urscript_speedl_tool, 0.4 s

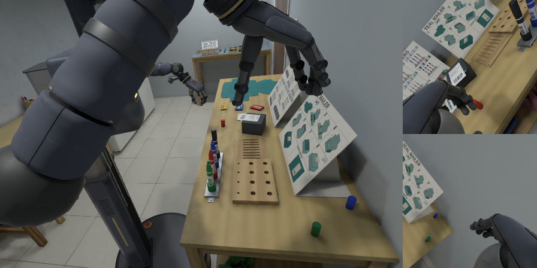R 98 138 333, 0 100 0, 98 0 19, 96, tips 15 -12 123, 21 106 124, 4 106 125, -13 107 122, -28 104 102. L -80 487 1158, 7 100 4, -87 4 50, 33, tips 15 -23 124, 24 -71 125, 6 -71 125, -10 -40 66, -21 -39 59. Base. Camera 657, -7 52 85, 99 13 0

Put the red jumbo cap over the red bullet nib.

speedl(in_tool([-0.001, -0.001, 0.000, 0.00, 0.00, 0.00]), a=5) # right
rq_move(0) # right
set_thumb([0.000, 0.000, 0.000]) # right
set_index([0.000, 0.000, 0.000]) # right
set_middle([0.000, 0.000, 0.000]) # right
set_ring([0.000, 0.000, 0.000]) # right
set_little([0.000, 0.000, 0.000]) # right
speedl(in_tool([-0.066, -0.047, 0.054, -0.09, 0.12, -0.66]), a=5) # left
rq_move(165) # left
set_thumb([0.000, 0.000, 0.000]) # left
set_index([0.000, 0.000, 0.000]) # left
set_middle([0.000, 0.000, 0.000]) # left
set_ring([0.000, 0.000, 0.000]) # left
set_little([0.000, 0.000, 0.000]) # left
set_base([0.000, 0.000, 0.000])
